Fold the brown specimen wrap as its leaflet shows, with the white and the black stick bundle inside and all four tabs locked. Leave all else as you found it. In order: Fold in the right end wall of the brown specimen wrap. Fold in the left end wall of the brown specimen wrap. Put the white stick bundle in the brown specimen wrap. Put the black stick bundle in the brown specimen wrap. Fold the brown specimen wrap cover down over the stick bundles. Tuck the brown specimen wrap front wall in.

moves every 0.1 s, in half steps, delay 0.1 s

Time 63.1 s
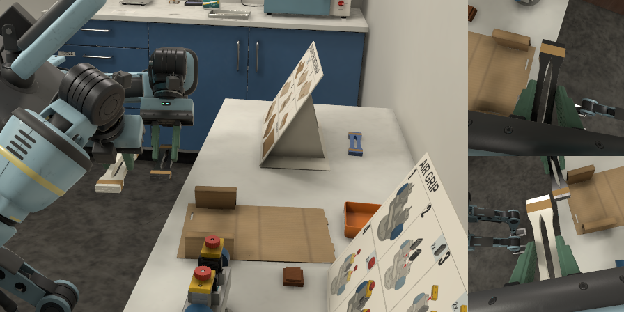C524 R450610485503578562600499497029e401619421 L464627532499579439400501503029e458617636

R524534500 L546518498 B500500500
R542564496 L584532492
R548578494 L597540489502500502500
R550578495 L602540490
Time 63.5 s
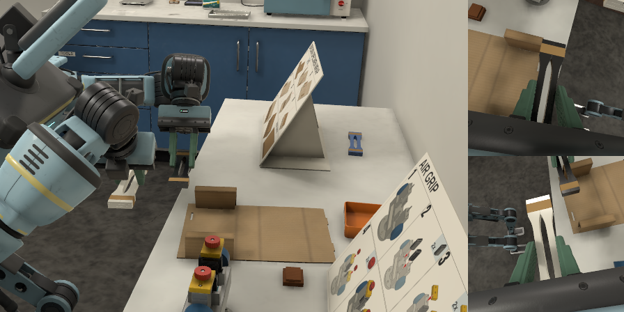C524 R456619485502578562600500497029e401622421 L476632531498579439400500503029e458619634

R550576495498500500500 L602542492
R544570496 L592540491498498498500
R526544498 L556524495
hold
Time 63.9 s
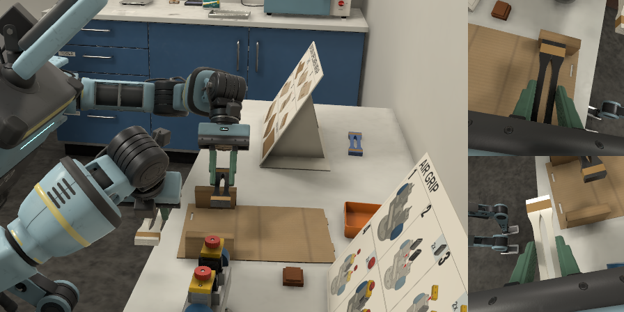C524 R466635484501579562600501498029e403629423 L496640529498579438400499503029e459623626

R500498498 L500498500
hold
hold
hold
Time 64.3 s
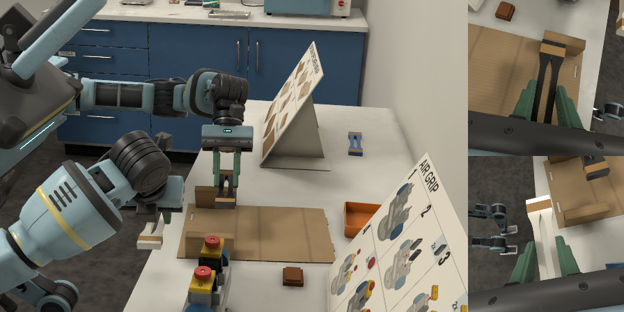C524 R467636483502579562600500497029e403630423 L497641529499579438400500502029e459623625

L500530476
L500562456
R500500500 L501574466
L501568488500500500500
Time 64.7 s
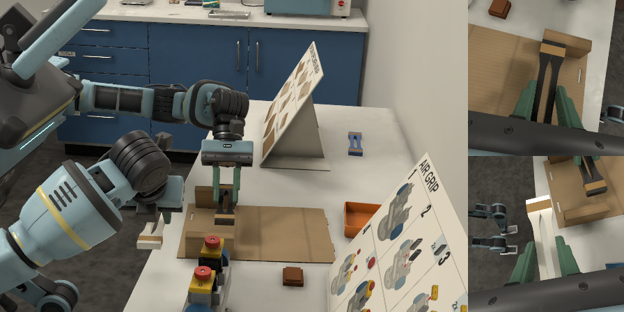C524 R467636483502579561600500497029e403630423 L497649523498579438400500503029e459626621

L500556500
L498542502500500500510
L500524500500500500508
hold
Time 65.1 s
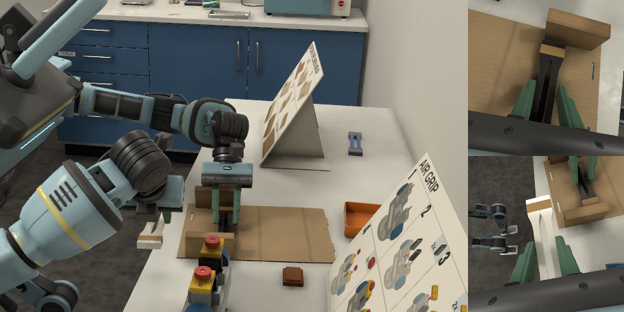C524 R467635484502579562600500497029e403630423 L497660523498579438400500503039e459632621

hold
L500494500
L500478500
L500458502
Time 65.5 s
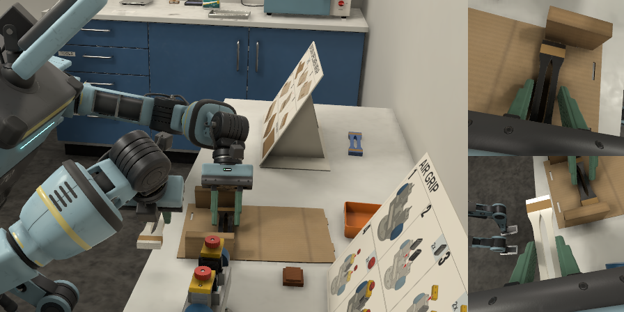C524 R467635484502579562600500497029e403630423 L497660523498579438400500503037e458633621

L499436506
R501500506 L503426514500500500492
R499508534 L527452536492494499500
R500516566 L551490555482486498491
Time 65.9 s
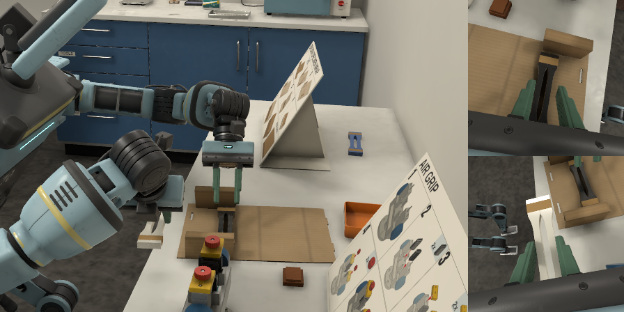C524 R467635485502579562600500497029e403630423 L498646525499578437400500502029e459626621

R502518584 L565508568478482496500
R500518584e530508523 L565508568478482496492
R500518580e530506525 L562506564478482496500
R500516582 L562508564476480496494
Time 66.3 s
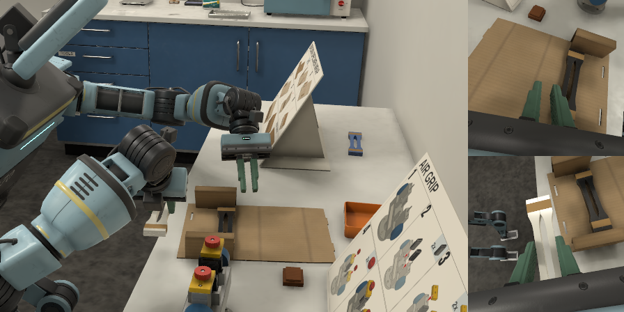C524 R466640502502579561600500497029e409632428 L512647539510567426401502489015e457631633

R500516582 L564508566478482496500
R499516576 L563508568478482496493
R500510546 L562506566478482496500
L558506563480482498500
